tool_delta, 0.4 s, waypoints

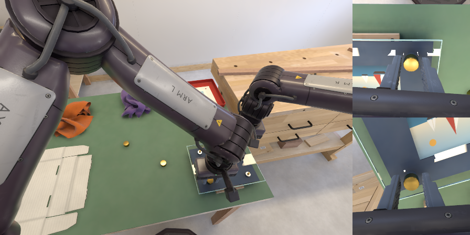R 226 543 324, 0 100 0, -100 0 6, 32. L 109 542 190, 0 100 0, -99 0 -10, 29. Base. Head 2 50. Camera 602, 0 77 64, 100 0 0

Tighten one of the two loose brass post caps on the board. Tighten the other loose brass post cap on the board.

R500501500500500475500 L500500500500500475503 B500500500
